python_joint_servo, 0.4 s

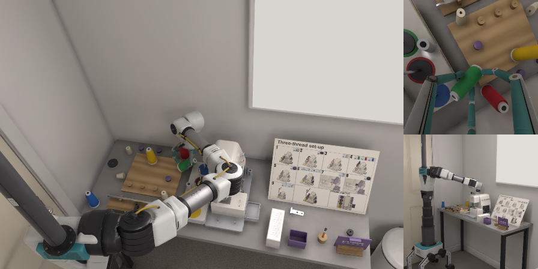R joints 66 46 -77 88 86 -78 17, 599 -243 825, -7 23 -97, 93 37 2, 46, tips 0 -24 203, 32 19 199, -22 17 203. Torso joints 403. Base. Camera -418 -512 2281, 63 11 -77, 6 -99 -9
arm.servo_j([1.144, 0.812, -1.348, 1.532, 1.497, -1.364, 0.289])
arm.gripper.move(0.046)
arm.move_thumb(0.000, -0.024, 0.203)
arm.move_index(0.032, 0.019, 0.199)
arm.move_middle(-0.022, 0.017, 0.203)
torso.move(0.403)
base.move(0.000, 0.000, 0.000)

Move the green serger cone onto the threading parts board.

arm.servo_j([1.225, 0.812, -1.404, 1.769, 1.300, -1.459, 0.346])
arm.gripper.move(0.031)
arm.move_thumb(0.000, -0.014, 0.201)
arm.move_index(0.031, 0.018, 0.200)
arm.move_middle(-0.012, 0.005, 0.200)
